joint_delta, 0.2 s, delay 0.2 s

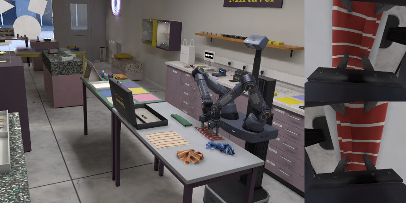R joints 6 48 38 116 -59 55 -16, 364 -60 865, -4 0 -100, 100 0 -4, 50. L joints -10 42 16 116 -44 43 -29, 372 64 865, -4 0 -100, -100 0 4, 41. Torso joints 518. Base. Camera 1736 1720 1774, -42 -86 -30, -90 43 4

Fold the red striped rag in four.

R506510496474500503476530 L507509499477500506485537 B500500500
